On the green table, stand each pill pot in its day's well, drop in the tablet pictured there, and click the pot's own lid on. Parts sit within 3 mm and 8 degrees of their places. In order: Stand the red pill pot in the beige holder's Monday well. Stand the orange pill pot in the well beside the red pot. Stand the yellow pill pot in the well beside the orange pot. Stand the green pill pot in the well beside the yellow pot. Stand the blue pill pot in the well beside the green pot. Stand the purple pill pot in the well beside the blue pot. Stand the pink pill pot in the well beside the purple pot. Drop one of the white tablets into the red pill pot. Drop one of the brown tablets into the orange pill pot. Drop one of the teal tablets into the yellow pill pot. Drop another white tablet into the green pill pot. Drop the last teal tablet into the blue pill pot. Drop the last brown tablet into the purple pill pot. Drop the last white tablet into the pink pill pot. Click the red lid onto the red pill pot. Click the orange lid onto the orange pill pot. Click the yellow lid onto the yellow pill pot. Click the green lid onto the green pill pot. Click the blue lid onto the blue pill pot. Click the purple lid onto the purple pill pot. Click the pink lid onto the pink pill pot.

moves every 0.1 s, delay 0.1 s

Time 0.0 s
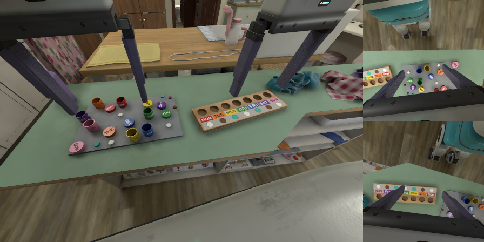C550 R552548315500600500404500473128e615486273 L467545297500600500404500473128e405490257 E485551

hold
L495500499
L486500497
L477500496
L471500494
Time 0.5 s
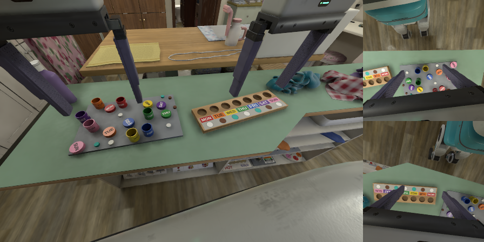C550 R552548315500600500404500473128e615486273 L461545296500600500404500473128e401492254 E485551

L467500493
L465500493
L462500493e478509478
L461500492e479509477
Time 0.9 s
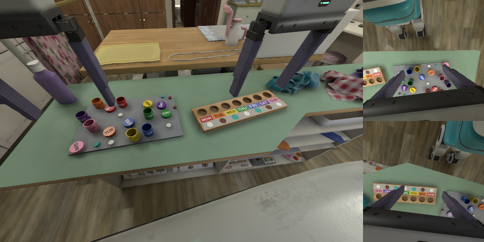C550 R552548315500600500404500473128e615486273 L446545293501600500404501473128e391496245 E485551

L461499492e480512478
L462500493e483512479
L464500493
L466500493
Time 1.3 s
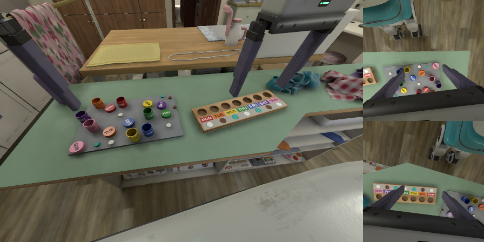C550 R552548315500600500404500473128e615486273 L429544290501600500404501473128e382501236 E485551

L471500494
L476500496
L485500497
L494500499
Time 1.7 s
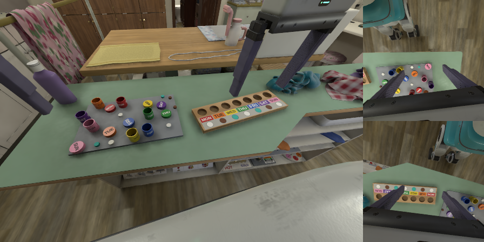C550 R552548315500600500404500473128e615486273 L419545288501600500404501473128e379505230 E485551

hold
hold
hold
hold
R499500502501500501500
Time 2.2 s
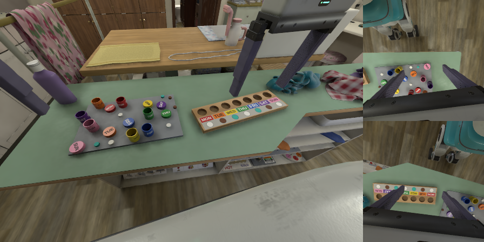C550 R552548315500600500404500473128e615486273 L418545288500600500404500473128e379505230 E485551

R499501505502501502500
R498502508503502502500
R497502512505503503500
R496502516507504505500
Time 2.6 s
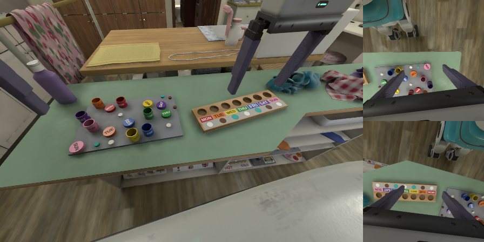C550 R551548319497600505403498476128e616487273 L418545288500600500404500473128e379505230 E485551

R496502518508504506500e506503495
R495502521509504507500e506502494
R494501525511505508500e507505495
R493499528512505509500e508507495
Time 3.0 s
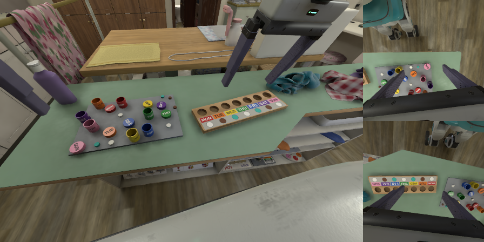C550 R549549328487597519402491482128e619489271 L418545288500600500404500473128e379505230 E485551

R493497529513505510500e509509495
R492494531514505511500e510510495
R490491532514505513500e510510494
R489489532515504514500e511511494
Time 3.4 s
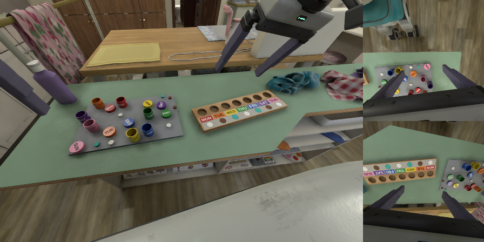C550 R545547342473588539404477486128e622492269 L418545288500600500404500473128e379505230 E485551

R488485531516503515500e512513494
R487480529517502516500e512514493
R486477526517501517500e512515493
R483473522518499518500e512517494
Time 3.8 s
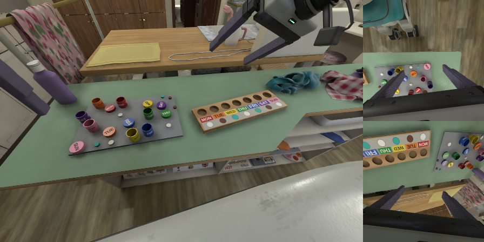C550 R540539355456567560411458481128e627498267 L418545288500600500404500473128e379505230 E485551

R482470517518497518500e512518495
R485471513518495518500e512520495
R491478510519494515500e512523494
R495487505519493512500e511525495 L500500500
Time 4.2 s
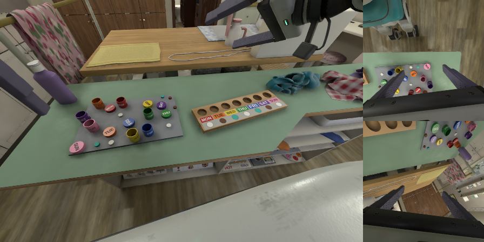C550 R533527361438535570426445462128e632507264 L418545288500600500404500473128e379505230 E485551

R493494498518491509500e511526496
R487499488517488508500e509525498
R480502477517484508500
R474503465516481508500e506529502
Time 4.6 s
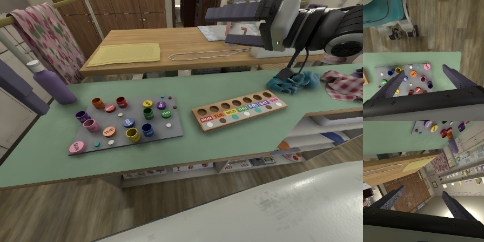C550 R528526356422508562443449435128e636518263 L418545288500600500404500473128e379505230 E485551

R472496456517479508500e504528503
R475478453520479509500e503527504
R482465455522480509500e501524506
R486464454522480507500e500519508
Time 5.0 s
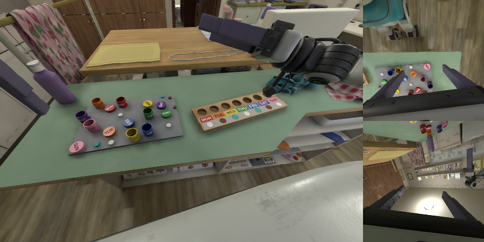C550 R517518336408481534473467409128e637530265 L418545288500600500404500473128e379505230 E485551

R488472451521480504500
R487481447521479502500
R487491445521478499500e494517517 Le500500499
R489501446521478496500e493510519
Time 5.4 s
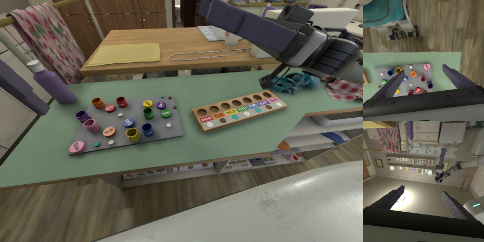C550 R512509315404473498503496400128e636538270 L418545288500600500404500473128e379505230 E485551

R489511440523476493500e491507521
R492521447521478490500e490505521
R496529456520480487500e490501521
R499535463520481485500e487498523
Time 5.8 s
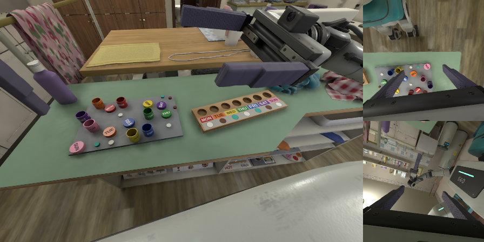C550 R509518291409494460538524411128e632540279 L418545288500600500404500473128e379505230 E485551

R502540470520483482500e486496523
R506543478520485480500e487492521
R509545488520487479500e488488519 Le500500499
R512545497520489478500e487487517
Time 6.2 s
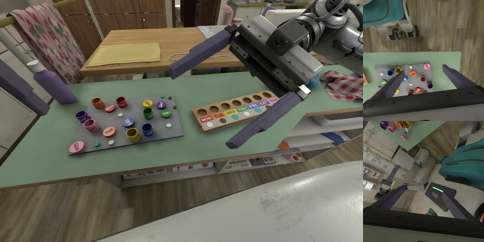C550 R511536282424533444565533432128e626537288 L418545288500600500404500473128e379505230 E485551

R516542505520492478500e487484515
R519538512519494477500e489482513
R521534518519496477500e489482512
R522528524519498478500e489480510
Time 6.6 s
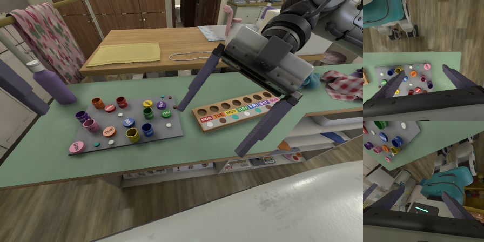C550 R519553286448571452582525448128e621529294 L418544288500600500404500473128e379505230 E485551

R524522528518500479500e489480508
R525516530518502479500e490479506
R525511530517503481500e491480504
R525505530516504482500e492482503
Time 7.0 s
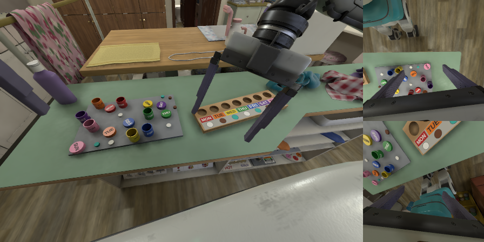C550 R530561299473593475587512452128e617521297 L418545288500600500404500473128e379505230 E485551

R524501529515504484500e492483502
R522497528515504485500e493483501
R521494525514505486500e494483500
R519492522512505488500e495485499
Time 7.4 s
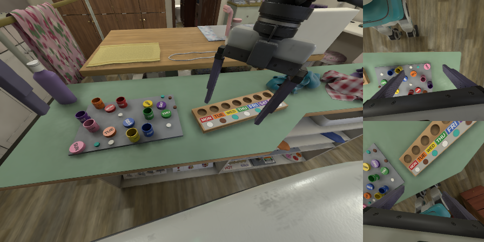C550 R540560311494600498585504447128e614513297 L418545288500600500404500473128e379505230 E485551

R517492520510505490500e496487498
R515492517509504492500e496489498
R512491513508504493500
R510493510506503494500
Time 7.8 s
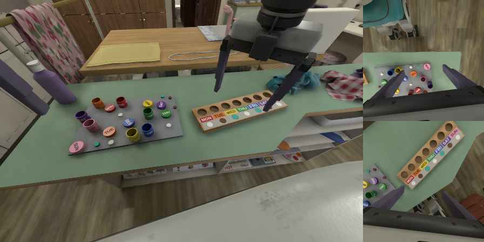C550 R546556319508599512581501442128e612508296 L418545288500600500404500473128e379505230 E485551

R507495507504502496500
R504497504503501498500
hold
hold
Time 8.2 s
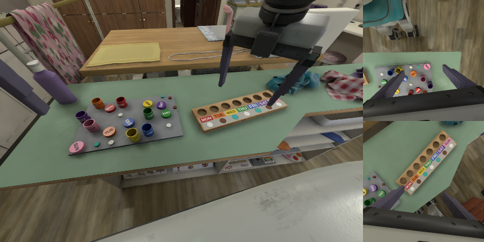C550 R549555321512598516580500440128e612507296 L418545288500600500404500473128e379505230 E485551

R500500500
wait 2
B500500505
B499500516
B498500531
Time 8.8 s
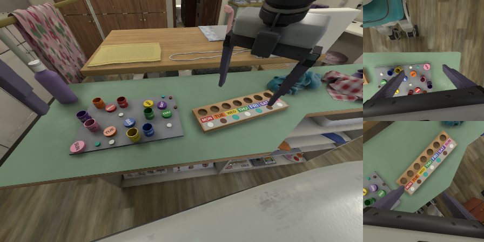C550 R549555321512598516580500440128e612507296 L418545288500600500404500473128e379505230 E485551

R499499500 L499500499 B497500544
R498499500 B496500555
L499500499 B496500564
B495500570
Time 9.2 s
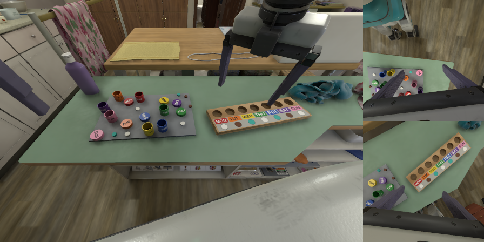C550 R548554321512598516580500440128e612507296 L418545287500600500404500473128e379505230 E485551

B495499572
R500500500 B495499571
B496500567
B496500560
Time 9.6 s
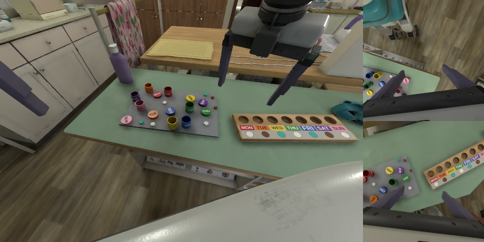C550 R548555321512598516580500440128e611507297 L418545287500600500404500473128e379505230 E485551

B497500551
B498500539
B498500525
R501501500 L501500501 B499500511
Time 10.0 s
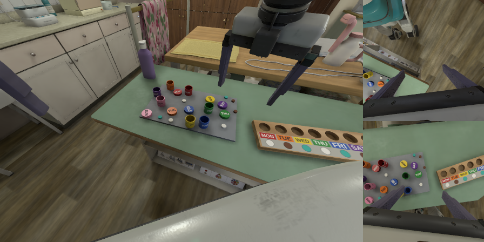C550 R548554321512598516580500440128e612507296 L418545287500600500404500473128e379505231 E485551

R502500499 L501500501
L501500501
hold
hold
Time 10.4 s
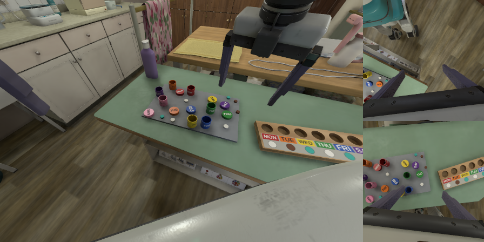C550 R549555321512598516580500440128e612507296 L418545288500600500404500473128e379505230 E485551

hold
hold
E499499
E485490
E461475
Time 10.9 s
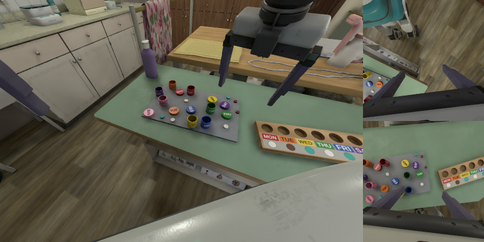C550 R547555321511598516581500441128e611508298 L418545286500600500404500472128e379505228 E484550

E441462
E438460
E456471
hold
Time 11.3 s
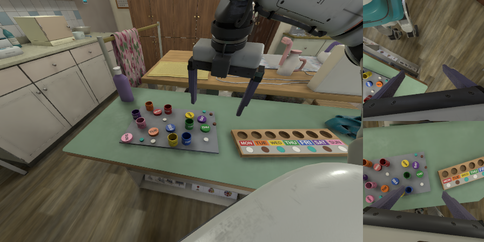C541 R525558327507598518593500462128e592511319 L407548263500600500413500450128e383508197 E470541

hold
hold
hold
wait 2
R493495507e494493500
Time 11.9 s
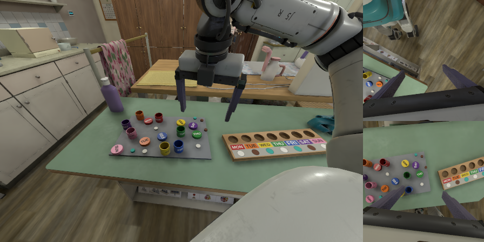C540 R522558328507598519594500465128e590511322 L406548260500600500415500447128e384509193 E468540

R485490515500500500460e487486500
R476491524500499500460e478486503
R468494531500498500460e470491507
R465497535e465494508
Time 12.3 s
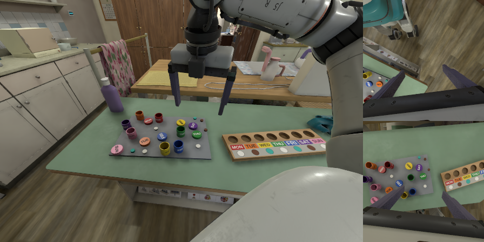C540 R514555336507598518594500466117e580506323 L406549260500600500415500447128e384509193 E468540

R464499537501498500460
R463499537501498501471
R463500536501498501500
R464503536501498501500
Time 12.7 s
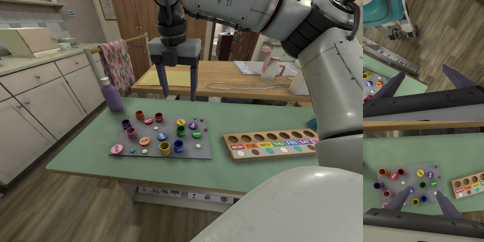C540 R498554351507598518595499468088e563505326 L406548260500600500415500447128e384508193 E468540

R464507536501498501500
R466515534501498501500
R469525531501498500500
R474535526
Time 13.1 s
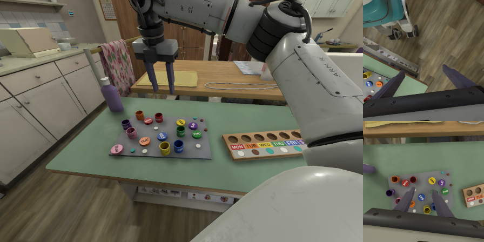C540 R483559366506598518596499471059e545509327 L406548260500600500415500447128e384508193 E468540

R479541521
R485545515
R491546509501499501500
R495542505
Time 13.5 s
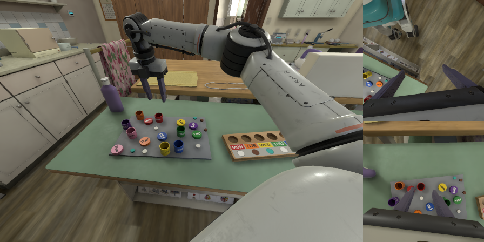C540 R475577374506598518596499472059e538519329 L406548260500600500415500447128e384508193 E468540

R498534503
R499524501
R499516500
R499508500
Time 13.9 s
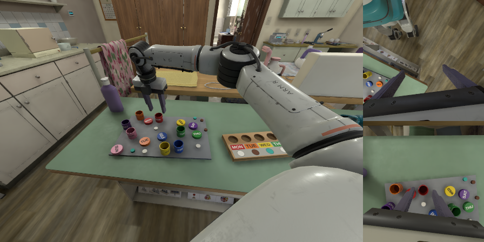C540 R474590375505598519596500472059e538524330 L406548260500600500415500447128e384509193 E468540

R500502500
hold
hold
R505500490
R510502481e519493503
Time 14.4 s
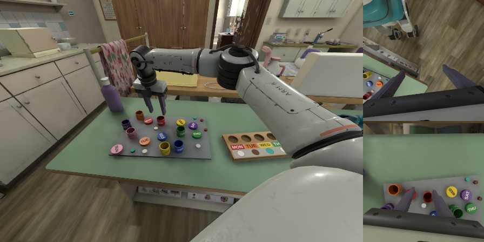C540 R474591375505598519596500472059e540524330 L406548260500600500415500447128e384509193 E468540

R509508484
R505515490
R502518496
R501515499
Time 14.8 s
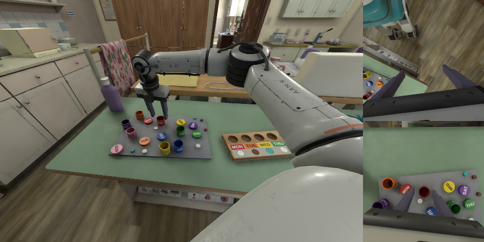C540 R477596369505598519596500472059e544524331 L406548260500600500415500447128e384508193 E468540

R501508500
hold
R500500500
R500500500500500500477
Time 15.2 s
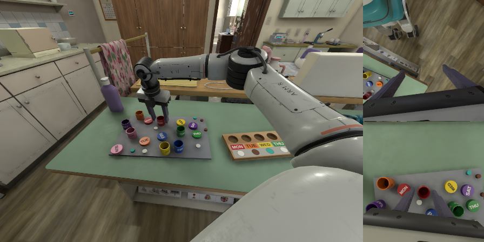C540 R477599369505598519596500472059e545525332 L406548260500600500415500447128e384508193 E468540

hold
hold
hold
hold
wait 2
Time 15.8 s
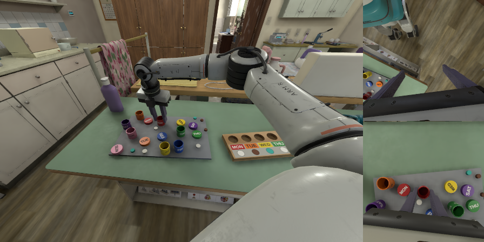C540 R477599369505598519596500472039e545525332 L406548260500600500415500447128e384508193 E468540

hold
R503488498
R509476496500501500500
R522471492500503500500
R535474488500506500500
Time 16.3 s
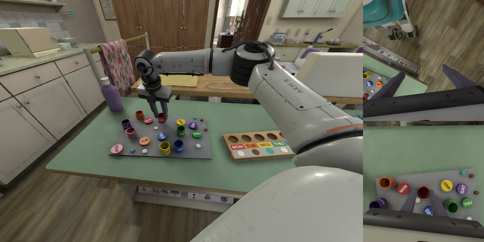C540 R482590367506598519595501470039e550521332 L406548260500600500415500447128e384508193 E468540

R544481485499508500500
R549489483499510499500
R550496482499512499500
R551499482499513499500
